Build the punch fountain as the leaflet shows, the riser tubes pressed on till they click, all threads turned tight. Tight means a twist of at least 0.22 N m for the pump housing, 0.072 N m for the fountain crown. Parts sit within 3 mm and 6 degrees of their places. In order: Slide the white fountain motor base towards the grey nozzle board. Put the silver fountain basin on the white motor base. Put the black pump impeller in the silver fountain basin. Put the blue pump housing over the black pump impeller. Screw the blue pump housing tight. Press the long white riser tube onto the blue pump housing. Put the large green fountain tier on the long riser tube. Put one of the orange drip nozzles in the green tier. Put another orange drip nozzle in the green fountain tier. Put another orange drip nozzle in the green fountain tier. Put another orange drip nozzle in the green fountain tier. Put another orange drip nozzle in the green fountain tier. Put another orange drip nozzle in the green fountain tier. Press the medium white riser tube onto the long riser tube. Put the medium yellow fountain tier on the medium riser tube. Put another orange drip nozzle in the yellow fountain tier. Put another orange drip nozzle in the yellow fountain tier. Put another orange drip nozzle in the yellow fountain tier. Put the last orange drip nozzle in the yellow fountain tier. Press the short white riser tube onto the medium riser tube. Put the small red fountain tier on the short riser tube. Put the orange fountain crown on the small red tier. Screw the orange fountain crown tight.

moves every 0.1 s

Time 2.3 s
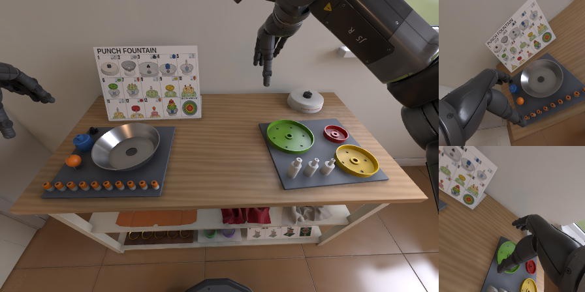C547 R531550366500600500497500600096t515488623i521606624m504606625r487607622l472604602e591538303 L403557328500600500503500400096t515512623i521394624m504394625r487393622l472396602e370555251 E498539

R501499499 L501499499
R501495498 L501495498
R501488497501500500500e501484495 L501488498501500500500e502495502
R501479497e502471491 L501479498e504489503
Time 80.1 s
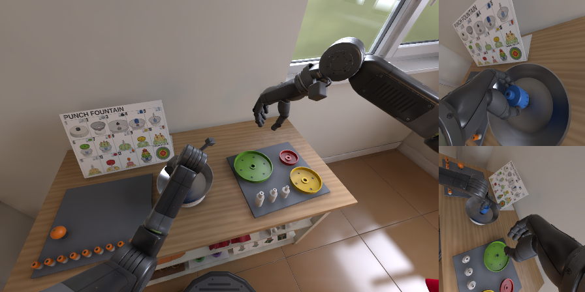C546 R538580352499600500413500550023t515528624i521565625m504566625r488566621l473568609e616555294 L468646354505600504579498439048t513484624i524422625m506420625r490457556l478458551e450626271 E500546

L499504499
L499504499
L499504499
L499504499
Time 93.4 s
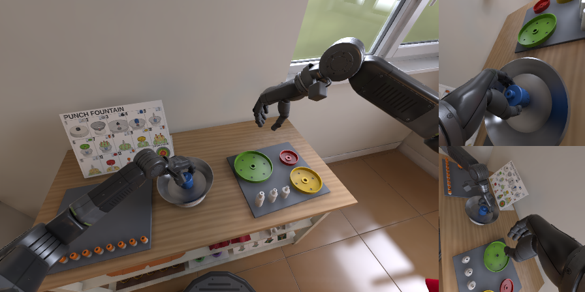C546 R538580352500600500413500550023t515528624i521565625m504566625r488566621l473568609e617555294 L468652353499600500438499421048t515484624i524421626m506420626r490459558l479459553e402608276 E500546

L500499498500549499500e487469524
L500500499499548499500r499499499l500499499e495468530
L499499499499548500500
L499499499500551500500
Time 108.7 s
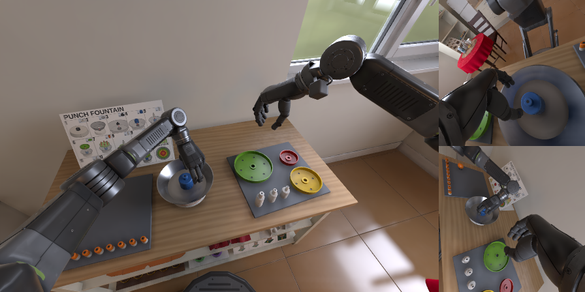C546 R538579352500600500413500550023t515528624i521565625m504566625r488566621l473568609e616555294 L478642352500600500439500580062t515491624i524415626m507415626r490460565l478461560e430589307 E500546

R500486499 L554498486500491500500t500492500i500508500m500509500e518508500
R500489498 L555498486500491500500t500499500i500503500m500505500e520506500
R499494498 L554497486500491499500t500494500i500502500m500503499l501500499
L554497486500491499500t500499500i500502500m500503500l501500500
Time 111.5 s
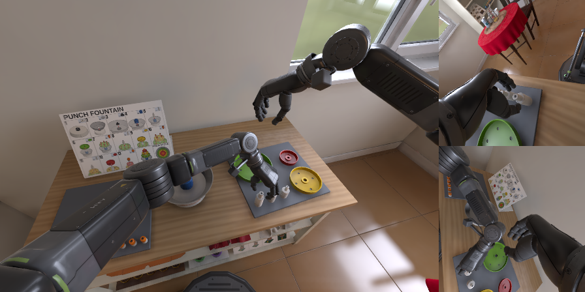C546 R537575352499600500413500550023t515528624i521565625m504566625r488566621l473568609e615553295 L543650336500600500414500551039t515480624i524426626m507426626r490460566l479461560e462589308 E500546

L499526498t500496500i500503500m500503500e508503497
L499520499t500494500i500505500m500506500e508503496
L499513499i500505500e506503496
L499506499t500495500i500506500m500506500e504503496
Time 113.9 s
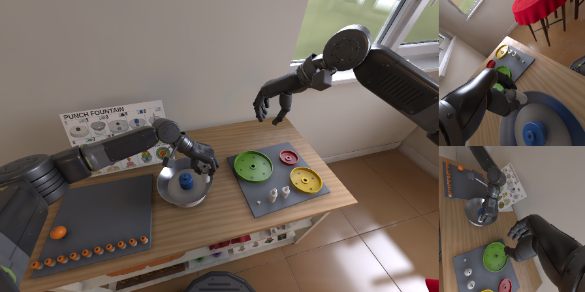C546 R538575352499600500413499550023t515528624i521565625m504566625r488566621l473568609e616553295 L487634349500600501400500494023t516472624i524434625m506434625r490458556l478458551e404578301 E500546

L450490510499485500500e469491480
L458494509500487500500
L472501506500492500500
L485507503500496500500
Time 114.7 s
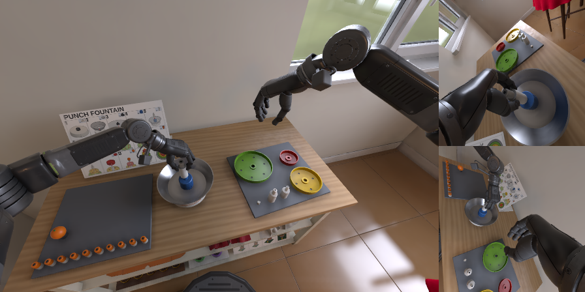C546 R538575352500600500413500550023t515528624i521565625m504566625r488566621l473568609e616553295 L468634354500600500403500474023t516472624i524434625m506434625r490458556l478458551e393576293 E500546

hold
hold
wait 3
L501498499
hold
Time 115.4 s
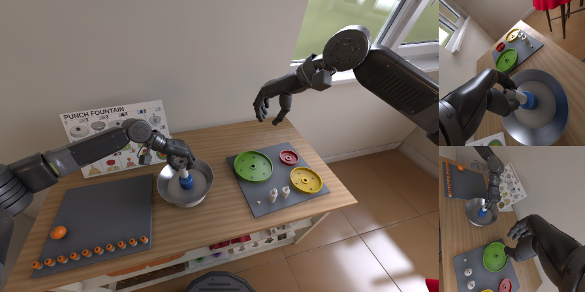C546 R538575352500600500413500550023t515528624i521565625m504566625r488566621l473568609e616553295 L468633354500600500403500474023t516472624i524434625m506434625r490458556l478458551e393576293 E500546

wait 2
L500500499
L500502499
L500504499
L500505499
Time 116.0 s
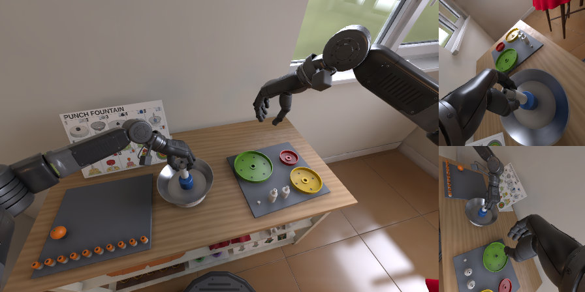C546 R538575352500600500413500550023t515528624i521565625m504566625r488566621l473568609e616553295 L468635354500600500403500474023t516472624i524434625m506434625r490458556l478458551e393576293 E500546

L500505499
L500505499
L500505499
L500505499
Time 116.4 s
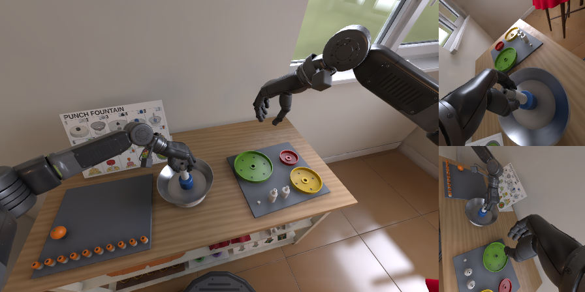C546 R538575352500600500413500550023t515528624i521565625m504566625r488566621l473568609e616553295 L468637354500600500403500474023t516472624i524434625m506434625r490458556l478458551e394578293 E500546

L500504499
L500504499
L500504499
L500506499
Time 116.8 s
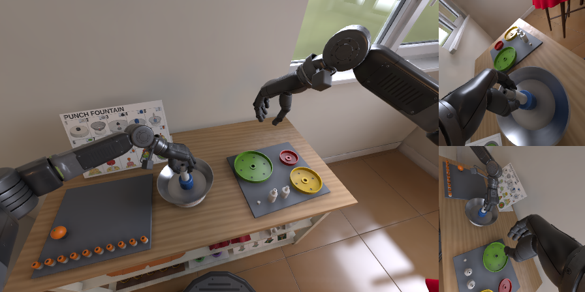C546 R538575352500600500413500550023t515528624i521565625m504566625r488566621l473568609e616553295 L468639354500600500403500474023t516472624i524434625m506434625r490458556l478458551e394578293 E500546

L500508499
L499510499
L499512499
L499514499
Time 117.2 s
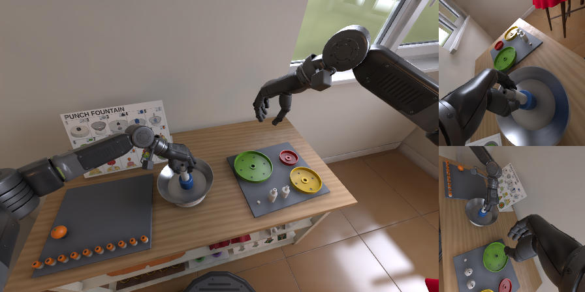C545 R538575352500600500413500550023t515528624i521565625m504566625r488566621l473568609e616553296 L468639355500600501403500474022t516472624i524435625m506435624r490458556l478458551e394579293 E500546

L500500500
hold
L500501500
hold
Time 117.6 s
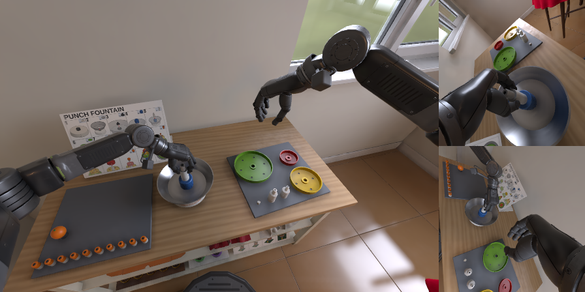C546 R538575352500600500413500550023t515528624i521565625m504566625r488566621l473568609e616553295 L468639354500600500403500474023t516473624i524435625m506435625r490458556l478458551e394579293 E500546

hold
hold
L500500499
L500499499
L500497499
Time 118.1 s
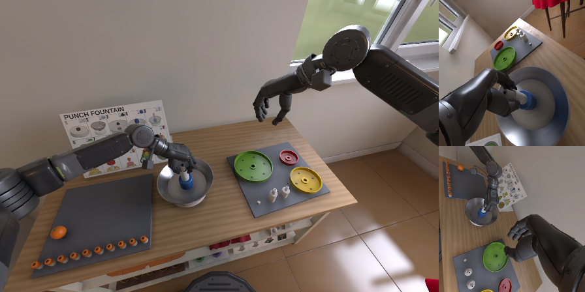C546 R538575352500600500413500550023t515528624i521565625m504566625r488566621l473568609e616553295 L468639354500600500403500474023t516473624i524435625m506435625r490458556l478458551e394579293 E500546

L500496499
L500495499
L500493499
L500499499
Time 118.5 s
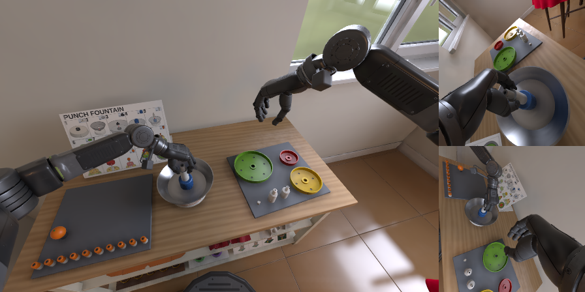C546 R538575352500600500413500550023t515528624i521565625m504566625r488566621l473568609e616553295 L468639353500600500403499474023t516472624i524435625m506435625r490458556l478458551e394579292 E500546

L500499499
hold
hold
hold
hold
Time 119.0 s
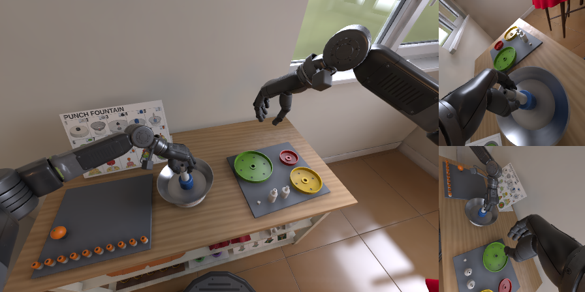C546 R538575352500600500413500550023t515528624i521565625m504566625r488566621l473568609e616553295 L468639354500600500403500474023t516472624i524435625m506435625r490458556l478458551e394579292 E500546

hold
Rt500494501i500508502m500495497r500498499
Rt500481502i498522502m501482482r501485490l502492498
Rt500471501i495532500m502478464r502475472l506476484
Rt501469499i495530497m502485458r502477453l507471465
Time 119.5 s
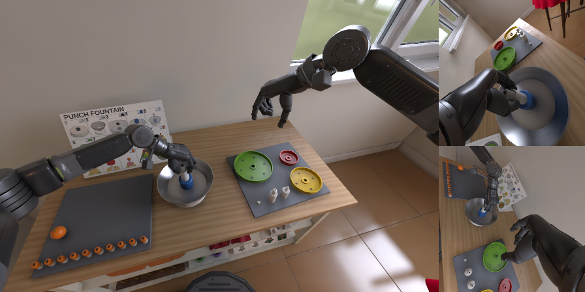C546 R538575352500600500413500550048t515506626i518593627m505544597r489545601l477550599e616553295 L468639354500600500403500474023t516472624i524435625m506435625r490458556l478458551e394579292 E500546

Rt500477497i496519496m501496473r501490461l504482456
Rt500487497m500499488r500499475
Rm500500495r500500494l500500488
Rm500500495r500500498l500501497
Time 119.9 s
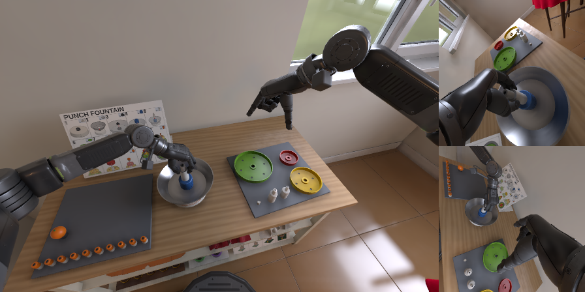C546 R538575352500600500413500550071t515488623i515605624m506543577r490539569l479538562e616553295 L468639354500600500403500474023t516472624i524435625m506435625r490458556l478458551e394579292 E500546

Rr500500498l500500498 Lt502479494i499510497m499510496
Rr500500498 Lt500495499i500502499m500503499
Rr500500499l500500499 Lt500501500i500499500m500499500
Rr500501499 Lt500501500i500498500m501499500
Lt500501500i499498500m500498500
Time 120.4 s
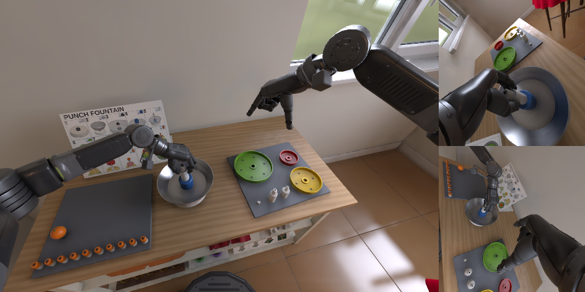C546 R538575352500600500413500550072t515488623i515606624m506543574r490540566l479539560e616553295 L468639354500600500403500474028t516475624i524432625m507432625r490458556l478458551e394579292 E500546

Lt500502500i500498500m500498500
Lt500507500i500494500m500493500r500501502l500501501
Lt500506500m500494500r500502506l501502505
Lt499503500m500497500r500500505l500501504
Li500499500r500501503l501502504
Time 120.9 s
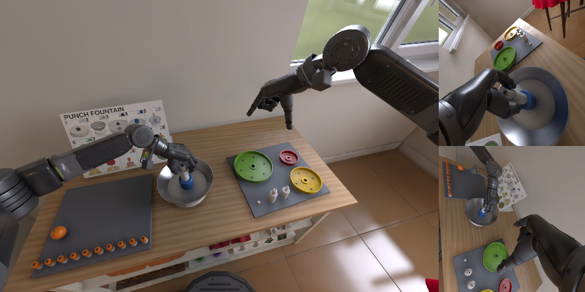C546 R538575352500600500413500550072t515488623i515606624m506543574r490540566l479539560e616553295 L468639354500600500403500474039t516481624i524427625m506426625r490459561l478460554e394579292 E500546

L500496499r500500502l501501504
L500487499r500500502l501501504
L499475499r500500502l500499503
L495465499500498500500r500500502l500500502
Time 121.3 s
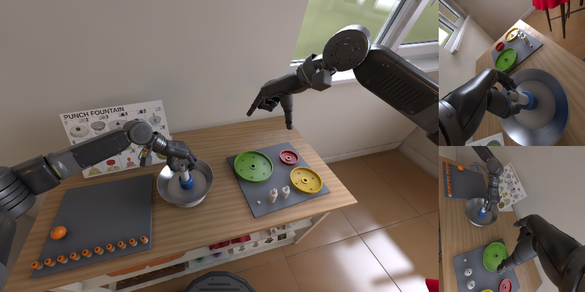C546 R538575352500600500413500550072t515488623i515606624m506543574r490540566l479539560e616553295 L468634354500600500403500474038t515480624i524427625m506427625r490459563l479461559e393577292 E500546

R500503500500501500500t500504501i500497501 L487464499500495500500r500500502
R501515504500503500500t500509502i500491502 L474473498500489499500r500500502
R502529509500505500500t500511501i500489501 L462487498500484500500
R503541514500507500500t500512500i500488500 L456501498500481500500
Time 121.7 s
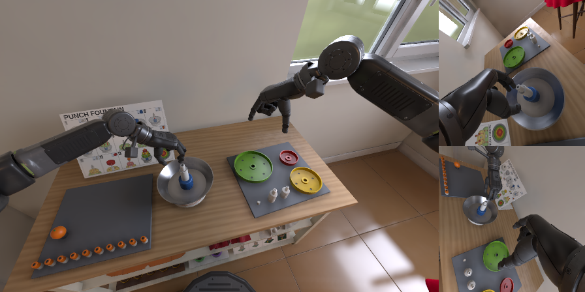C546 R538582354500600500415500553059t515496625i515597626m506543574r490540566l479539560e616556295 L458623353500600501408500461038t515480624i524427625m506427625r490459565l478461560e385571286 E500546

R503549517500509500500t500510496i500489493 L454510498500481500500e477493471
R504554518500510500500t500510490i500487485 L454515497500481500500e480494472
R504553518501509500500t501512483i501489483 L456514497500481500500e483495474
R505553518501509500500t500509486i501492489 L459513497500482500500e486496476
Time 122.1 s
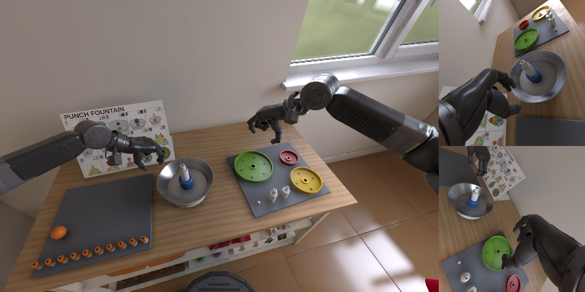C546 R540604362500600499423500564035t516511615i516579612m506543574r490540566l479539560e615565294 L439628353500600500423500437038t515480624i524427625m506427625r490459566l478461560e377569275 E500546

R504553518501510500500i501497496 L464511498500485500500
R504552518501510500500t500504497i500498499 L474507498500489500500
R504553518500509500500t500502500i500497499l500500499 L483505499500493500500
R505553519501509500500t500501500i500499500e486520505 L493502499500497500500
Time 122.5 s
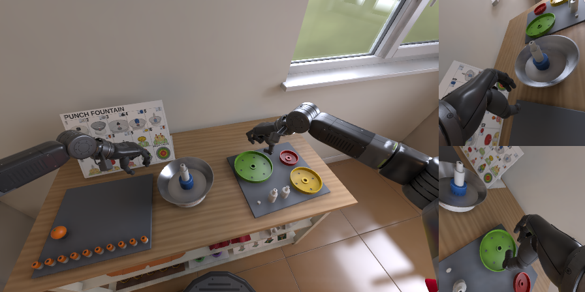C546 R541626370500600499432500574027t516517607i516575607m506543574r490540566l479539560e611575296 L427632352501600500435501424038t515480624i524427625m506427625r490459566l478461560e374568268 E500546

R505553519501510500500 L499500499
R505553518501510500500t501501499l501500500
R504552518501509500500
R504549517501509500500
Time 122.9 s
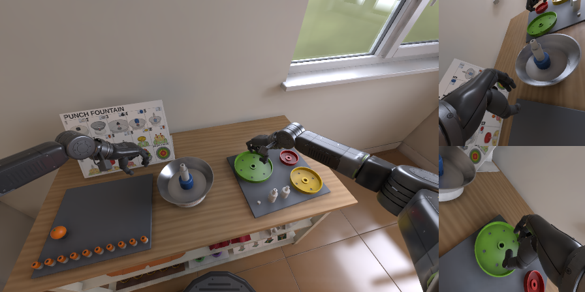C546 R543649378500600499443500582026t516518606i516575607m506543574r490540566l479539559e603584297 L427633352500600500435500424038t515480624i524427625m506427625r490459566l478461560e374568268 E500546

R504542515501508500500
R503530510501506500500
R502518506
R501508503501502500500
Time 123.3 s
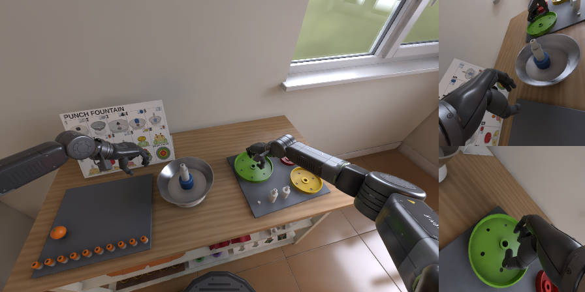C546 R544663383500600500450500586026t517518606i516575607m506543574r490540566l479539559e596590299 L427633352500600500435500424038t515480624i524427625m506427625r490459566l478461560e374568268 E500546

hold
hold
R501499499
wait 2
R502499499
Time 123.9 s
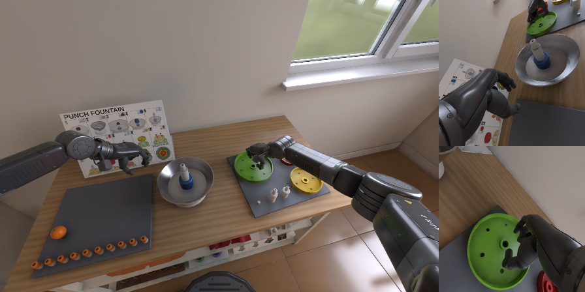C546 R544664383500600500451500587026t517518606i516575607m506543574r490540566l479539559e595591299 L427633352500600500435500424038t515480624i524427625m506427625r490459566l478461560e374568268 E500546

R503499499
R502499499
hold
hold
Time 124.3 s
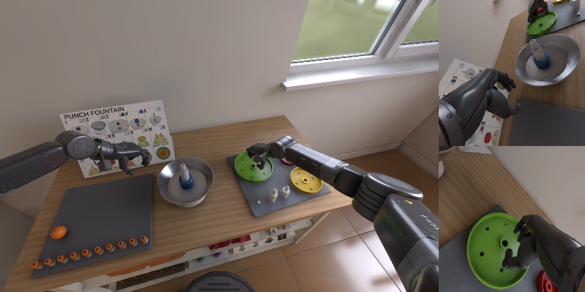C546 R545664383500600500451500587026t517518606i516575607m506543574r490540566l479539559e595591299 L427633352500600500435500424038t515480624i524427625m506427625r490459566l478461560e374568268 E500546

R500507499499500499500
R499515498
R499519498
R500516499t500502500i500497500e491505502
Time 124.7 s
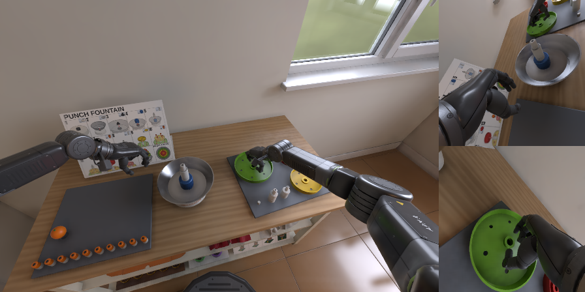C546 R544670383501600499451501587026t517518606i516575607m506543574r490540566l479539559e592593299 L427633352500600500435500424038t515480624i524427625m506427625r490459566l478461560e374568268 E500546

R500512499t500504500i501495500
R500508499t500504500
R501505499t500503500i500495500
Rt500502500i500495500
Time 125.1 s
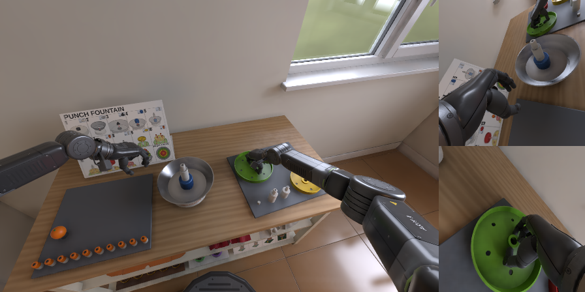C546 R544674383501600499451501587018t517523606i517569607m506543574r490540566l479539559e590594299 L427633352500600500435500424038t515480624i524427625m506427625r490459566l478461560e374568268 E500546

R501500499
Rt501503500i500500501
Rt501503500i500501500
Rt501504500
Rt500500499i501497499
Rt500503498i501493498m500500498r500500498l500501498
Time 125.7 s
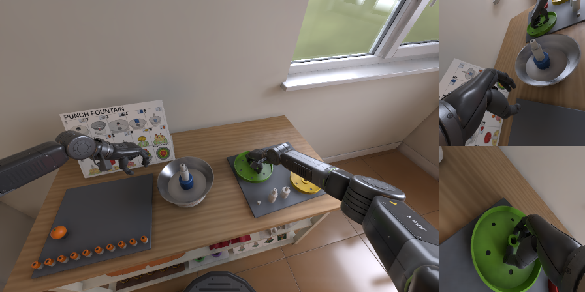C546 R544674383501600499451501587015t517526606i517568607m506543574r490540566l479539559e590594299 L427633352500600500435500424038t515480624i524427625m506427625r490459566l478461560e374568268 E500546

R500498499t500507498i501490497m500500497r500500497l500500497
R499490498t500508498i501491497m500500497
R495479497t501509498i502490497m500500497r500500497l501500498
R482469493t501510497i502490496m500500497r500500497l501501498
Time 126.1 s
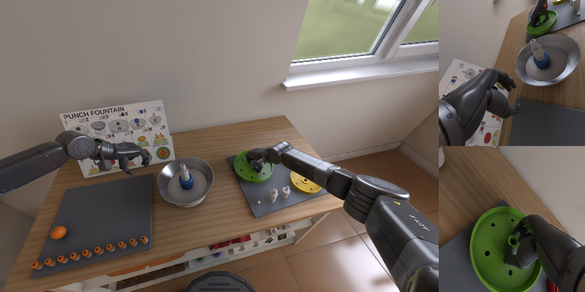C546 R543670382501600499451501587014t517526607i517566608m506543571r490540563l479539556e592593299 L427633352500600500435500424038t515480624i524427625m506427625r490459566l478461560e374568268 E500546

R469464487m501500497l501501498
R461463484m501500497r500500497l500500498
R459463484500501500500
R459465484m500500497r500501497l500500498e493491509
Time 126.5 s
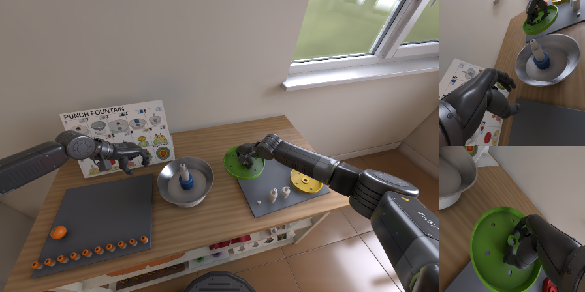C546 R528656377501600500451501587014t517526607i518566608m507543567r490540560l479540554e593590300 L427633352500600500435500424038t515480624i524427625m506427625r490459566l478461560e374568268 E500546

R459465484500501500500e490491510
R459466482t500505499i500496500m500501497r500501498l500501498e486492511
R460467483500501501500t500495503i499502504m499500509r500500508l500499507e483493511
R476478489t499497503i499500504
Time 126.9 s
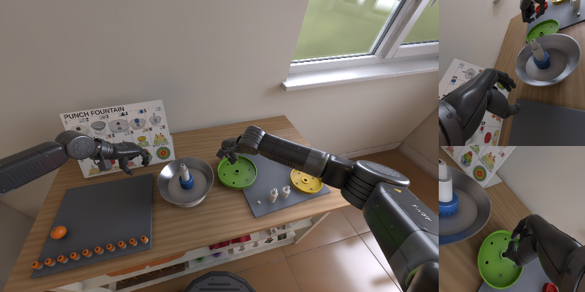C546 R511642370500600500453500588000t518536604i519556605m507543566r490540559l479540553e588586305 L427633352500600500435500424038t515480624i524427625m506427625r490459566l478461560e374568268 E500546

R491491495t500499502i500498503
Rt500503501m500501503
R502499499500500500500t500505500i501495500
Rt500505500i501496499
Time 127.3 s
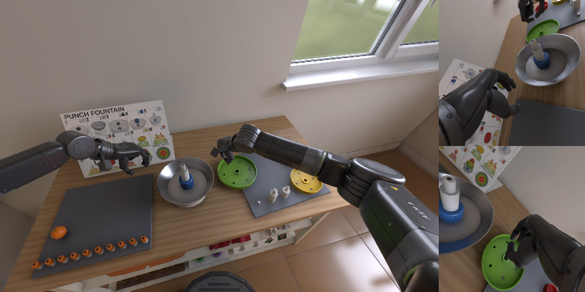C546 R509640369500600500453500588000t518536607i519554608m506543574r490541566l479539560e587586305 L427633352500600500435500424038t515480624i524427625m506427625r490459566l478461560e374568268 E500546

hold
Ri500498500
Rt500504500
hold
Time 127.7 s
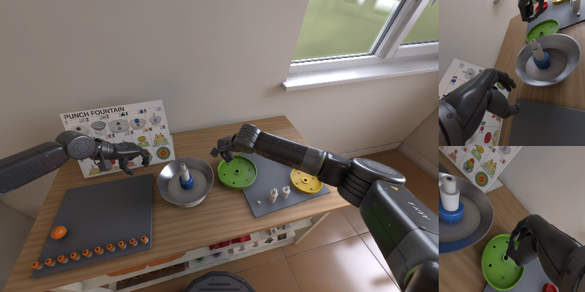C546 R509640369500600500453500588000t517540607i519552609m506543574r490541566l479539560e588586305 L427633352500600500435500424038t515480624i524427625m506427625r490459566l478461560e374568268 E500546

Rt500502498i500497498
Rt500502498m500500497r500500498l500501498
Rr500500497l501500497
R502501500r500500498l501500498
R507509502t500496502i499504500
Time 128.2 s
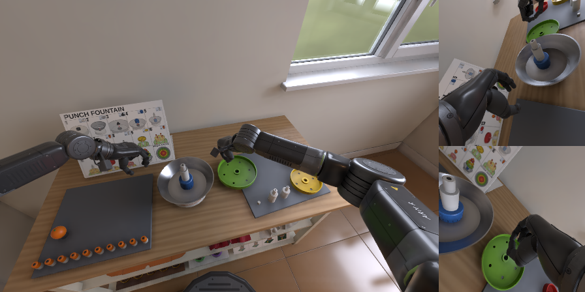C546 R509640369500600500453500588000t517540606i519551608m506544572r490541563l479539557e587586305 L427633352500600500435500424038t515480624i524427625m506427625r490459566l478461560e374568268 E500546

R514520504t499488501i498516501m500500502r500500502l500500502
R521531507500499500500t499481500i498520500
R526537509t499483499i498516499m500500502
R526538509500499501500i499511499m500500501r500500501l500500501
